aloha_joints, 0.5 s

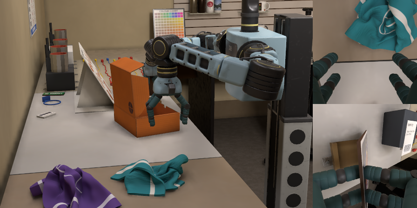R joints 42 81 -45 123 47 -110 114, 405 -473 114, 9 -63 -77, 11 -76 64, 0, tips 19 -9 105, 19 4 103, -19 6 103, -19 -7 105. L joints 85 83 -71 125 -82 102 48, 371 324 166, 0 0 -100, 100 8 0, 81, tips 19 49 131, 19 -48 131, -19 -48 131, -19 48 131. Torso joints 648. Base. Camera 458 1659 575, -4 -96 -26, -100 4 -2
[1.479, 1.444, -1.232, 2.177, -1.437, 1.780, 0.829, 0.72, 0.019, 0.049, 0.131, 0.019, -0.048, 0.131, -0.019, -0.048, 0.131, -0.019, 0.048, 0.131, 0.736, 1.407, -0.793, 2.138, 0.819, -1.915, 1.986, 0.00, 0.019, -0.009, 0.105, 0.019, 0.004, 0.103, -0.019, 0.006, 0.103, -0.019, -0.007, 0.105, 0.648, 0.000, 0.000, 0.000]

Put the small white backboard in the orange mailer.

[1.480, 1.445, -1.231, 2.177, -1.436, 1.781, 0.829, 0.72, 0.019, 0.049, 0.131, 0.019, -0.048, 0.131, -0.019, -0.049, 0.131, -0.019, 0.049, 0.131, 0.888, 1.405, -0.896, 2.162, 0.767, -2.002, 1.959, 0.00, 0.019, -0.001, 0.098, 0.019, -0.005, 0.096, -0.019, -0.005, 0.094, -0.019, 0.008, 0.088, 0.648, 0.000, 0.000, 0.000]
